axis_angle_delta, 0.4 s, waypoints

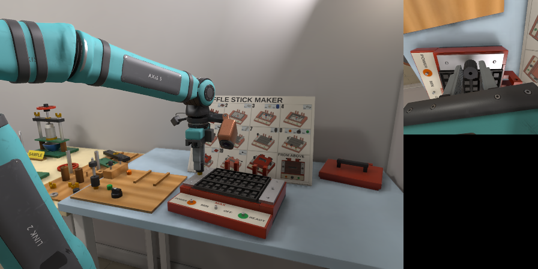R 389 -190 88, 0 0 -100, 99 -15 0, 33. Camera -349 -310 368, 96 14 -24, 14 -99 -2

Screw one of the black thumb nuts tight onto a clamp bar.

position: -0.1 0.0 0.0; rotation: 0.00 -0.01 1.00 61.7
